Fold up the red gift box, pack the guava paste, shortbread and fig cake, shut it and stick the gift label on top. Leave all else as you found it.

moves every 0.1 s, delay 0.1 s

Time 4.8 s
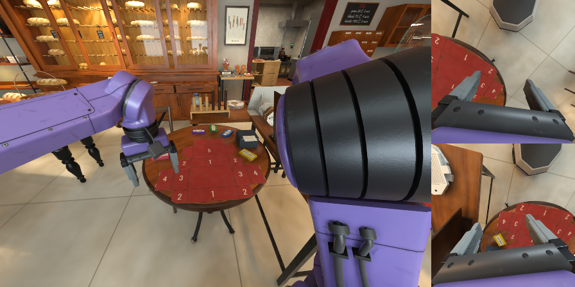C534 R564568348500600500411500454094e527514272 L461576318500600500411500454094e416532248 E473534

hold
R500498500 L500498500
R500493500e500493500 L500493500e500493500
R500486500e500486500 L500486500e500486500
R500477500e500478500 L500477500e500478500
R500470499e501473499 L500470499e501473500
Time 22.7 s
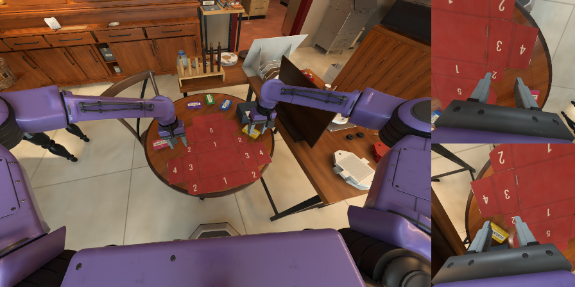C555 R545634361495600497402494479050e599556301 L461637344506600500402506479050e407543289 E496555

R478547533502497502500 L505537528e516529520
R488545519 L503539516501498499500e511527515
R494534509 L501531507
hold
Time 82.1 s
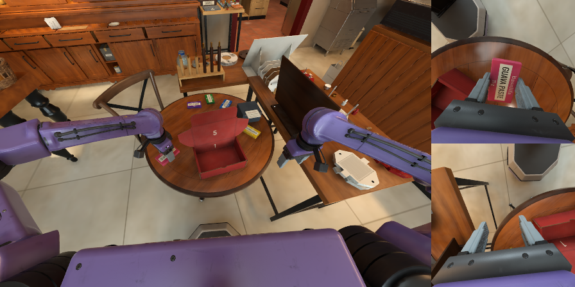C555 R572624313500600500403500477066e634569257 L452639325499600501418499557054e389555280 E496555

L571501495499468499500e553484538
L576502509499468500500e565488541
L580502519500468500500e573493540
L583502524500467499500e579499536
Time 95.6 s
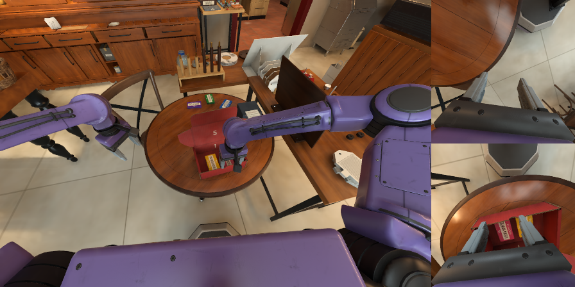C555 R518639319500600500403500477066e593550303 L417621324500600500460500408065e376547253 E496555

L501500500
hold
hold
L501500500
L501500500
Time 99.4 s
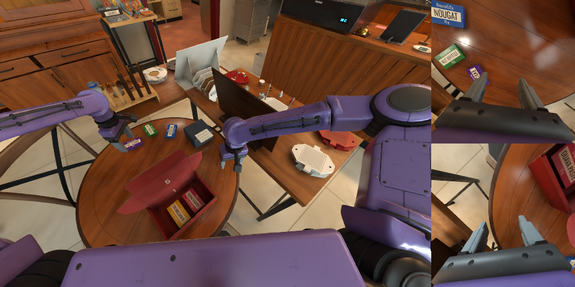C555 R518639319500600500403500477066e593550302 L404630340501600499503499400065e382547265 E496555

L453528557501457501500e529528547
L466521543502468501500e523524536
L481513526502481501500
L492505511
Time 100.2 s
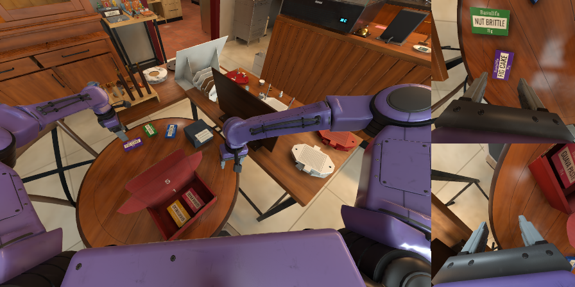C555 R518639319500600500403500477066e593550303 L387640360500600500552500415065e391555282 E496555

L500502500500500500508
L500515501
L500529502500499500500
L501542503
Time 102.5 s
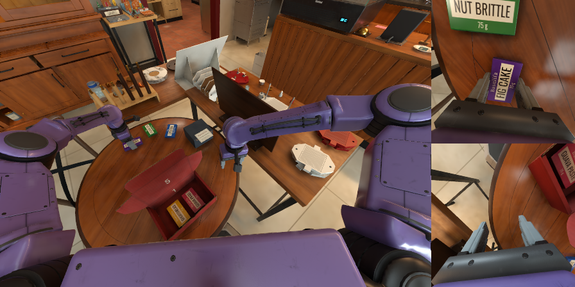C555 R518639319500600500403500477066e594550302 L387663361500600500554500416053e395568288 E496555

R541499469 L500460500
R544499466e545502471 L502447499
R533499473 L507443499
R519500484 L514447499e495470489
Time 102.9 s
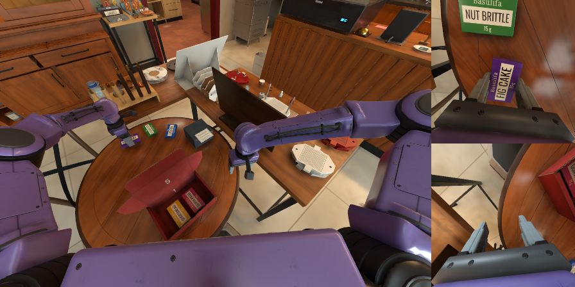C555 R528639312500600500403500477066e603549296 L387654361500600500554500416053e394562286 E496555

L530461498e500474493
L543476498e505479498
L539488498
L526494498
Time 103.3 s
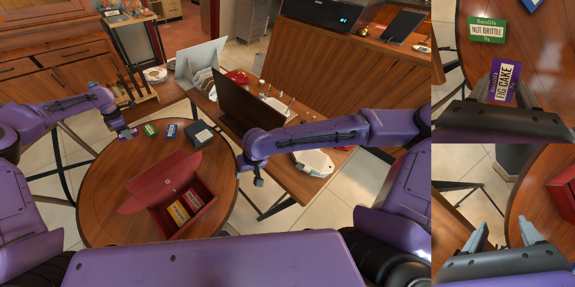C555 R533639308500600500403500477066e608551293 L396640361500600500554500416053e394553283 E496555

hold
hold
hold
hold
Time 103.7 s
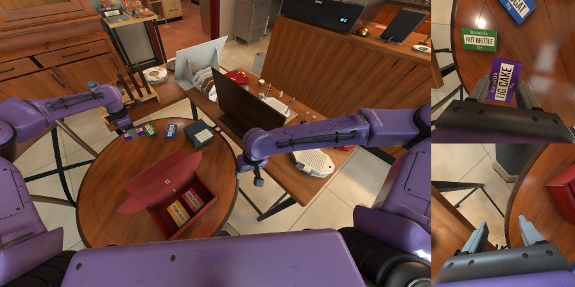C555 R533639308500600500403500477066e608551293 L401639360500600500554500416053e395552283 E496555

B499500501
B493500509
B480500523
B465499537
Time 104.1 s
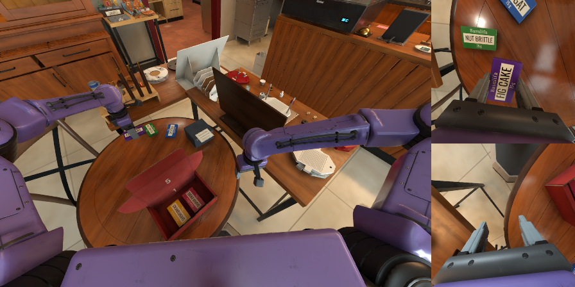C555 R532639308500600500403500477066e608551292 L401639360500600500554500416053e394552283 E496555

L497497495 B452499546
R499497495 B444498555
L500497497 B440498562
L500499499 B440498564
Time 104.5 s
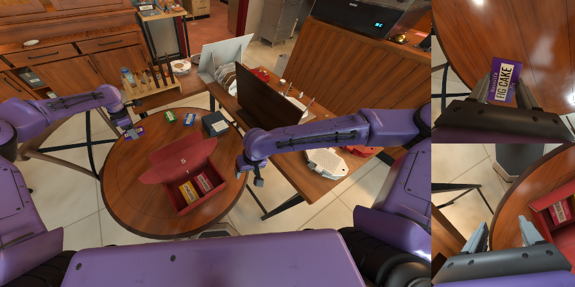C555 R533639308500600500403500477066e609551293 L401639360500600500554500416053e395552283 E496555

B444498560
B452499553
B464500540
L503500502 B478501524
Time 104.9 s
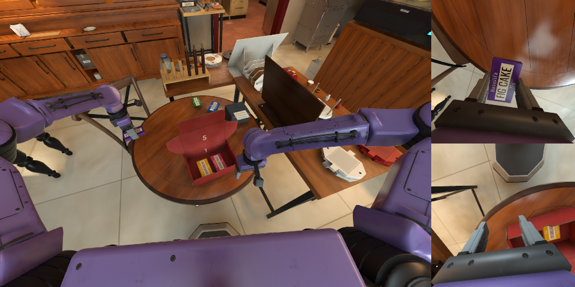C555 R533639309500600500403500477066e608551294 L400639361500600500554500416053e394552281 E496555

R502502503 B492501510
L504502505
hold
R500500500
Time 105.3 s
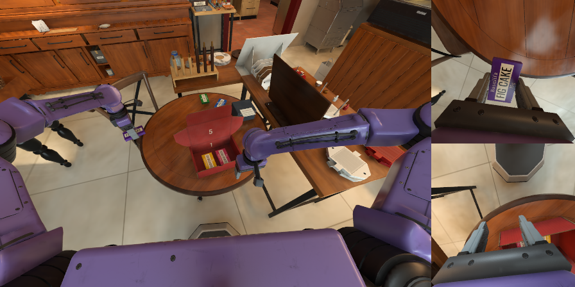C555 R532639308500600500403500477066e608551293 L401639360500600500554500416053e394552283 E496555

hold
hold
hold
hold
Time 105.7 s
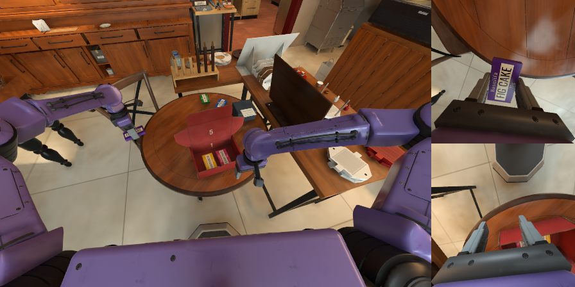C555 R533639308500600500403500477066e608551293 L401639361500600500554500416053e395552284 E496555

hold
hold
R526490503 L519499484500510500500 B500500500
R552480507e547510453 L538499468500520500500
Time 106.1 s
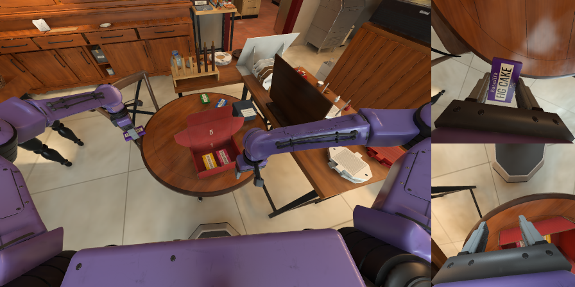C555 R533639308500600500403500477066e609551292 L401639360500600500554500416053e395551283 E496555

R574472510e563519430 L555499455500528500500
R583469508e560531421 L562497448500532500500
R586468508e551544419 L565497447500533500500
R581469508 L563498447500534500500e495486486
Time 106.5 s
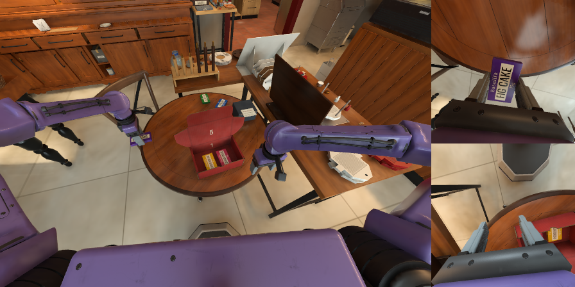C555 R554631311499600500403500477066e628558270 L416639348500600500528500404053e391545277 E496555

R559478506 L563499447500534499500e499488491
R536488503 L563499447499534499500e502490495
L564499447499534500500e507490501
L563499449499534500500e512491506
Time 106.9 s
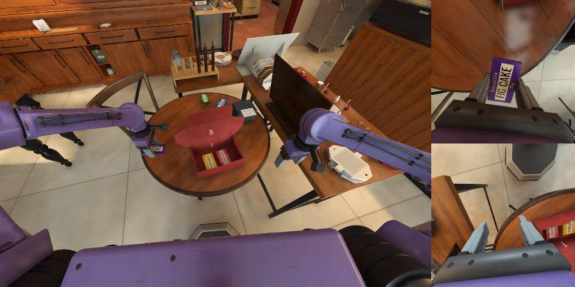C555 R571624313499600500403499477066e634568256 L436639332500600500493500400053e392541275 E496555

L564499456500534500500e519492513
L564500465500533499500e526493519
L566500478499533499500e534498527
L567501492499533500500e540504533
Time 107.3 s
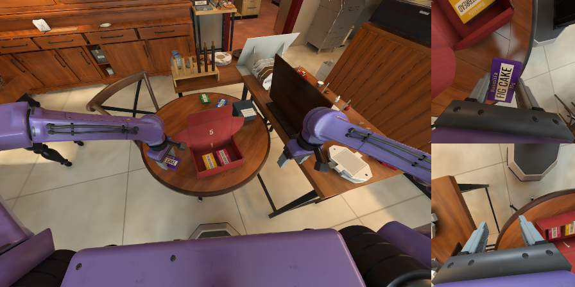C555 R572624313500600500403500477066e634568256 L453639320500600501462500408053e396539278 E496555

L569502508499534500500e546511537
L570502521500534500500e551518538
L571503531500534499500
L572502537500533499500
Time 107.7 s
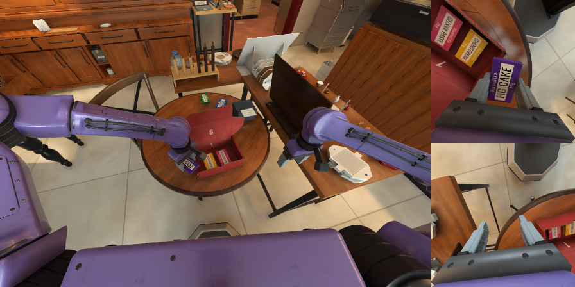C555 R572624313500600500403500477066e634568256 L474639320499600500432499427053e410541289 E496555

L573502540500533499500e559531529
L569502539500532499500
L552502529500524499500
hold
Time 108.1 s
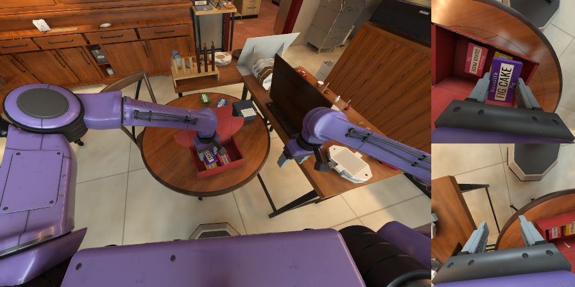C555 R572624313500600500403500477066e634568256 L497640333499600500409499459053e431551300 E496555

L513500508
hold
hold
hold
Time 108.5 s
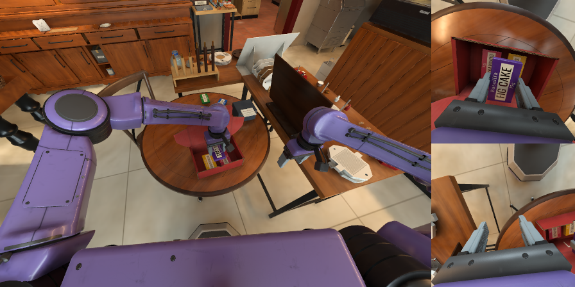C555 R572624313500600500403500477066e634568256 L503640336500600500406500466053e434553300 E496555

L500516500
L499532500e504518505
L498546500500500499500e503526506
L499549500e504529506
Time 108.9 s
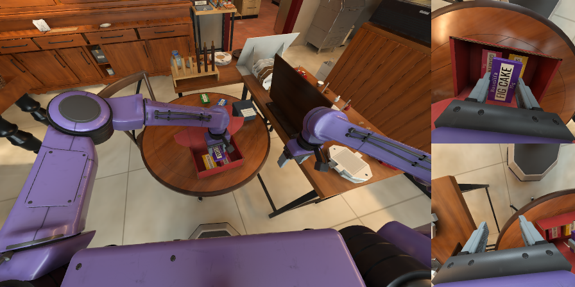C555 R572624313500600500403500477066e634568256 L503645336500600500406500466053e435557302 E496555

L499541500e506525505
L499530500e504518503
L500517500
hold
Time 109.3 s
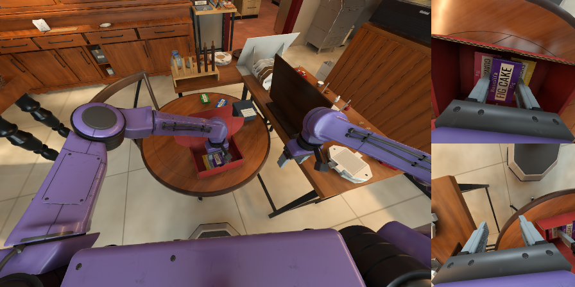C555 R572624313500600500403500477066e634568256 L502658336501600500406500466053e436563303 E496555

hold
hold
hold
R480493518499490501468 L500500499500500500512
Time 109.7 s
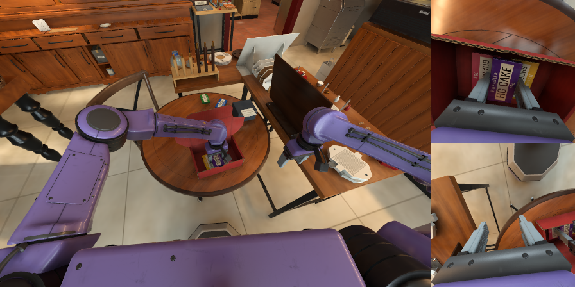C555 R572624313500600500403500477066e634568256 L502659336501600500406501466053e437564303 E496555

R460487536498479503500 L500496499
R441482552498470504500 L499475500
R432480559498466505500 L497452501500501500500e489473495
R429479560498464505500 L488434497500506499500e475462490
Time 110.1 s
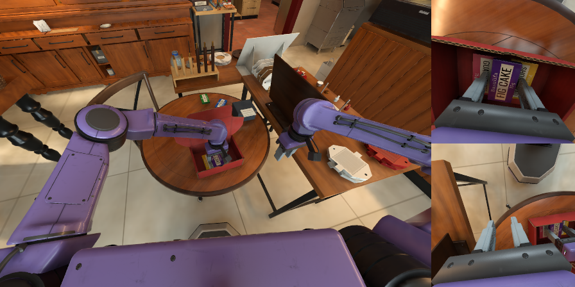C555 R561621323498600497409497458034e624553274 L502656336501600500406501466065e435560302 E496555

R430479559498463506500 L477429489500512498500e460461485
R439482556499461508500 L461431482500520497500e442465479
R449486554501458510500 L448436477500527496500e429473472
R462490551503454512500 L439440474500531495500e423481465
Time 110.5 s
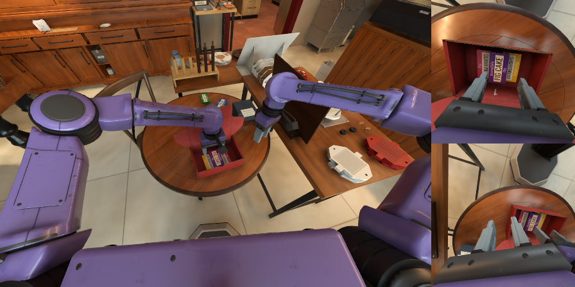C555 R544615339495600493429492430034e610547290 L497638334502600500403502475065e426551299 E496555

R474493548504451513500 L437443474500534495500e422490459
R483495546505449514500 L442451483502538494500
R490497545506448515500 L449461494505542494500
R493498545506448516500 L458474509507546494500
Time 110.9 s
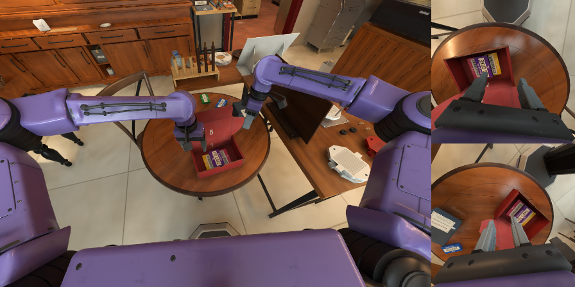C555 R533612356485598491479488403034e598554301 L477618327509600500402509515065e398547285 E496555

R494499542506450515500e473526519 L465484520509548494500e467523481
R496500531505463511500 L471491528511551494500e476528488
R498500518503478507500 L474495534512552493500
R500500507502490503500 L475497536513552492500
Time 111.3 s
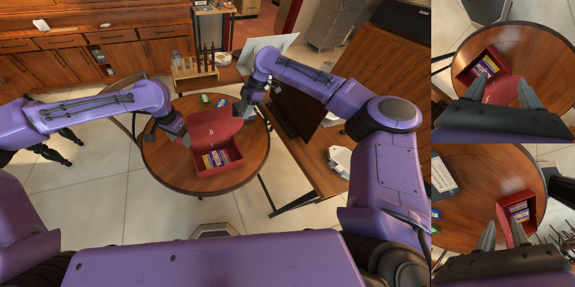C555 R531612367477596486528493404034e591560306 L466612332517598503423512562065e389555279 E496555

L477498535513550492500
L484499525510537494500
L490499515507522497500
L496500506
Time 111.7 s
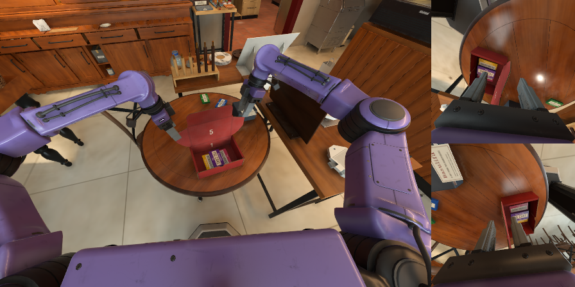C555 R531612369476596486533495406034e591561306 L460612341526596504459507591065e387560279 E496555

hold
hold
hold
R500505498503501501500 L503505500502501501468
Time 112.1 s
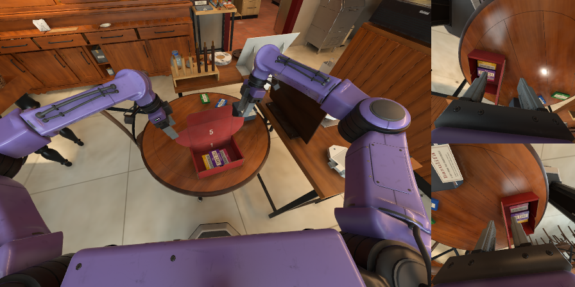C555 R531612369476596486533495406034e590561306 L459612343527596505466505594065e387561279 E496555

R500510496505501502500 L505510500505501502500e499508501
R499516495505501502500 L507516500e500509502
R497520495 L507520500
R495523496 L507523501
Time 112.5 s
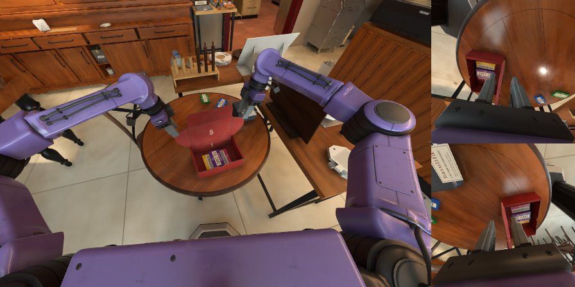C555 R531615368474596490533499405034e594563305 L461615343526596508467501594033e387563279 E496555

R494523498 L506523502
R495517499 L504517502
hold
R499503499
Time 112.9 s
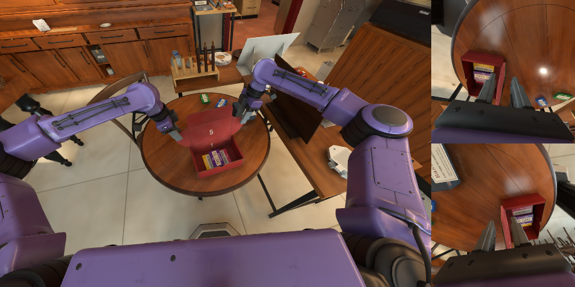C555 R530621367474596491533500405034e595564305 L462621343526596509467500594033e388565280 E496555

hold
L500500500
hold
R500500500500500500466 L500500500500500500466
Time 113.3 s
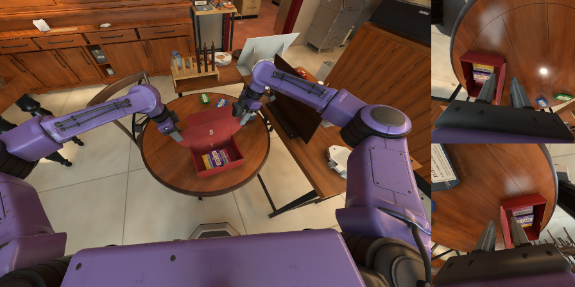C555 R529622367474596491533500405034e594565305 L462622343526596509467500594033e388565280 E496555

hold
hold
hold
R500500499500502500500 L500500500501499500500
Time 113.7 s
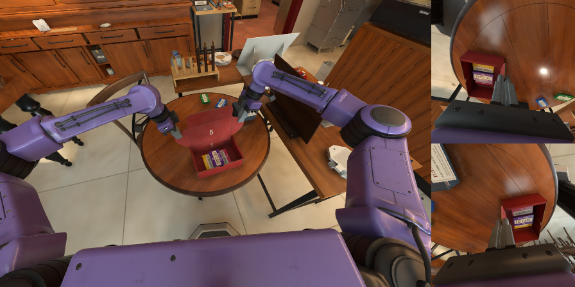C555 R529622367474596491533500405002e594565305 L462622343526596509467500594002e388565280 E496555

R500500497500510500500 L501500497501491500500
R501500493500520500500 L503500494501480500500
R501500489500532500500e522494487 L506500491500467500500e497491495
R501500485500542500500e525491484 L509500488500457500500e500489498
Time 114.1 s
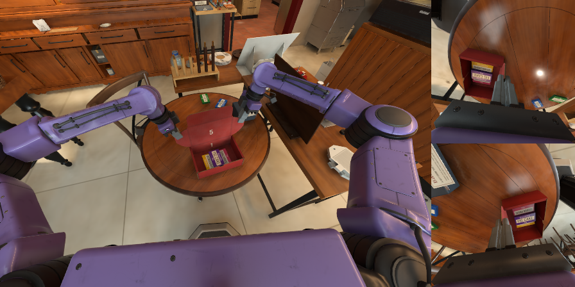C555 R529622366473596495521500402002e596564304 L463622342524596512457499590002e387564280 E496555

R499500483500550500500e524488483 L512500488500450500500e505485502
R496500482500555500500e519483484 L514500488500445500500e511480507
R493500481499557500500e511479488 L517500489500443500500e520475513
R491500482499558500500e503476493 L518500491500442500500e528472518
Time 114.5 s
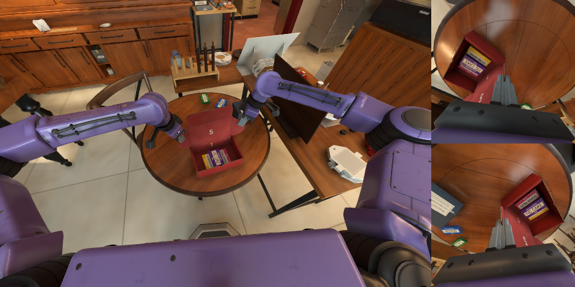C555 R529622360474596511462501407002e605559298 L467622338513596524413499550002e389558280 E496555

R488500483499558500500e494474498 L519500494500442500500e536470521
R487500486499556500500e486473502 L519500497500444500500e541469522
R486500488499553500500e479473505 L518500500500447500500e544471521
R486500491499548500500e474474507 L517500502500451500500e544474518
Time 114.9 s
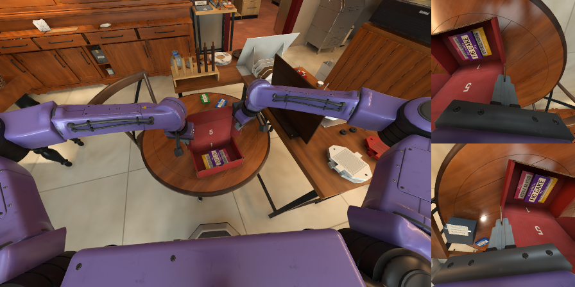C555 R525622356485596524416500445002e602551298 L472622337497596528400500492002e400549287 E496555

R488500494500541500500e474478507 L514500503500459500500e538480514
R490500496500532500500e477483506 L510500503501468500500e531485510
R494500498500520500500 L506500502501480500500
R497500499500509500500 L503500501500491500500
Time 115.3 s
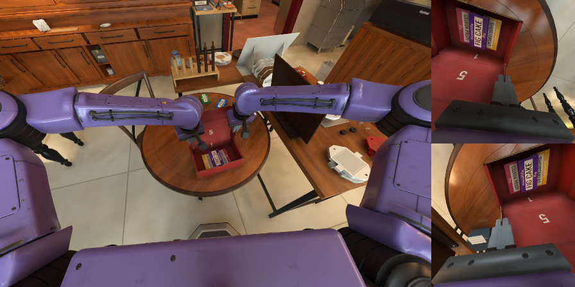C555 R522622354494596528402500480002e595545299 L476622338488596525411500455002e410544290 E496555

R503500501500493500500 L498500499500507500500
R507500502500478500500 L493500497500522500500
R511500504500464500500e525521494 L488500496500536500500e466517488
R514500507499455500500e527526493 L485500497500545500500e458525484
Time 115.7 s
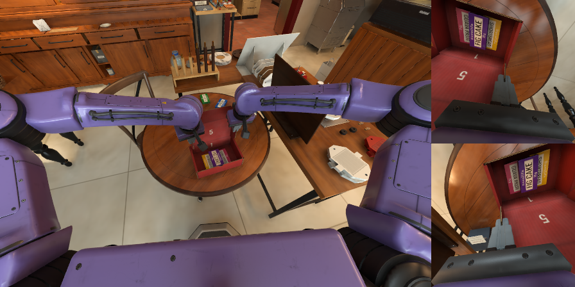C555 R523622355490596526406500465002e598548299 L475622337492596526405500470002e406545289 E496555

R514500509500451500500e523527494 L483500499500549501500e457530483
R513500510500452500500e517524496 L484500500500548500500
R509500507500465500500e510516498 L488500501500535500500
hold
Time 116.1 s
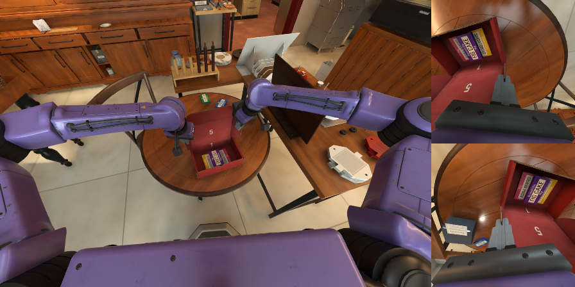C555 R527622357480596519431500428002e604554297 L470622337504596527401500514002e396552285 E496555

hold
hold
hold
hold
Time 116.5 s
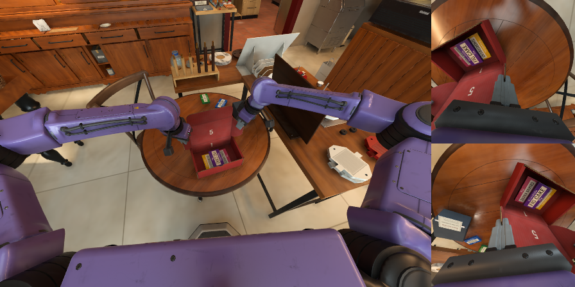C555 R528622358478596517440500420002e605556297 L469622337507596527403500526002e393555283 E496555

R500500500500499500512 L500500500500500500512
hold
hold
hold
R501497499 L500497499
